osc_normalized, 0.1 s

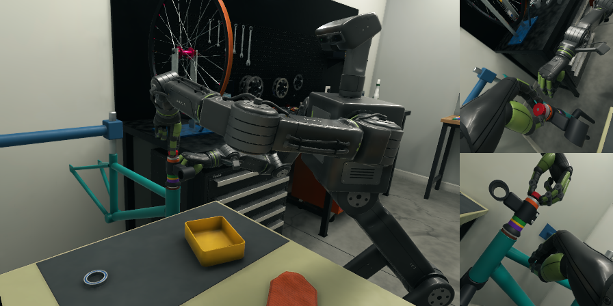R 526 -93 18, 62 36 -69, 61 33 72, 0, tips 15 42 123, 22 51 126, 4 50 125, -12 51 122, -28 53 109. L 526 -4 145, 1 1 -100, -11 99 1, 18, tips 15 -31 124, 24 -65 125, 6 -64 125, -10 -41 57, -22 -41 52. Base. Camera 414 896 414, -6 -96 -28, -100 4 6

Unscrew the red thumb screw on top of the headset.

[0.000, 0.000, 0.000, 0.000, 0.000, 0.000, 1.00, 0.000, 0.000, 0.000, 0.000, 0.000, 0.000, 0.000, 0.000, 0.000, 0.000, 0.000, 0.000, 0.000, 0.000, 0.000, -0.001, -0.005, 0.000, -0.002, 0.001, 0.248, 0.92, 0.000, 0.000, 0.000, 0.000, 0.000, 0.000, 0.000, 0.000, 0.000, 0.000, 0.000, 0.000, 0.000, 0.000, 0.000, 0.000, 0.000, 0.000]
